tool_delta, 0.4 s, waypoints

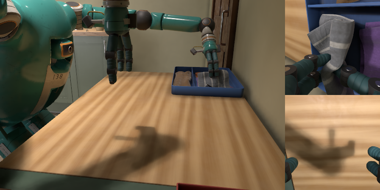R -58 134 579, 1 100 0, 17 0 99, 99, tips 0 -59 146, 12 58 147, -12 57 147. L 293 247 975, 3 80 -60, 20 58 79, 0, tips 0 7 142, 12 -9 145, -12 -7 145. Base. Camera 318, 0 32 95, 100 1 0

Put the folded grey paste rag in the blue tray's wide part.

R501500501500500500501t500500500i500500500m500500500 L500508496499500500500t500475484i500523488m500521488 B500500500
